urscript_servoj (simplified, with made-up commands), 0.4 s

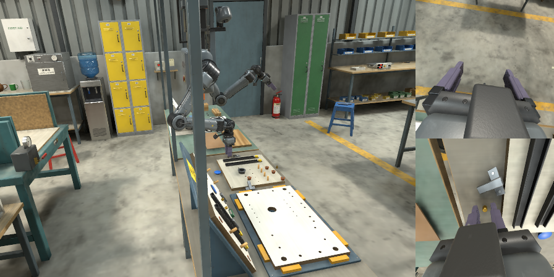R joints -45 14 -13 127 -3 -80 12, 161 -204 27, 0 0 -100, 17 -99 0, 28. L joints 24 5 -3 108 13 -88 -10, 640 277 355, 69 7 -72, 2 -100 -7, 94. Torso joints 565. Base. Camera -220 -1851 821, 14 92 -37, 99 -16 -4
right: servoj([-0.7796, 0.2405, -0.2238, 2.2133, -0.0562, -1.4027, 0.2159])
right: rq_move(180)
left: servoj([0.4251, 0.0830, -0.0568, 1.8807, 0.2225, -1.5401, -0.1704])
left: rq_move(0)
set_torso([0.565])
set_base([0.000, 0.000, 0.0000])

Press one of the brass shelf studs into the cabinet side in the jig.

right: servoj([-0.7720, 0.2476, -0.2332, 2.1788, -0.0510, -1.3714, 0.2219])
right: rq_move(255)
